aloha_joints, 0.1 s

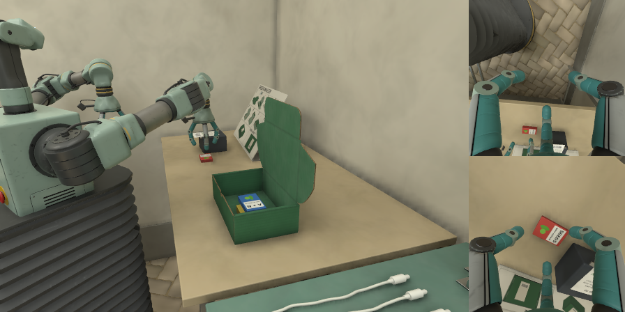R joints 103 0 -105 43 -106 109 136, 629 -25 77, 0 0 -100, 64 77 0, 82, tips 0 -50 147, 42 24 147, -42 24 147. L joints 108 53 -82 125 -114 127 120, 375 237 140, 0 0 -100, 0 100 0, 79, tips 0 47 146, 42 -24 147, -41 -24 147. Torso joints 206. Base. Camera -210 -856 441, 73 59 -34, 62 -78 -3
[1.882, 0.916, -1.426, 2.174, -1.984, 2.224, 2.094, 0.56, 0.000, 0.047, 0.146, 0.042, -0.024, 0.147, -0.041, -0.024, 0.147, 1.800, 0.003, -1.826, 0.755, -1.846, 1.907, 2.376, 0.58, 0.000, -0.050, 0.147, 0.042, 0.024, 0.147, -0.042, 0.024, 0.147, 0.206, 0.000, 0.000, 0.000]

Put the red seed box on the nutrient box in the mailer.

[1.882, 0.919, -1.425, 2.175, -1.983, 2.223, 2.093, 0.56, 0.000, 0.047, 0.146, 0.042, -0.024, 0.147, -0.041, -0.024, 0.147, 1.775, 0.014, -1.819, 0.786, -1.855, 1.870, 2.413, 0.58, 0.000, -0.049, 0.147, 0.043, 0.024, 0.147, -0.042, 0.025, 0.147, 0.206, 0.000, 0.000, 0.000]
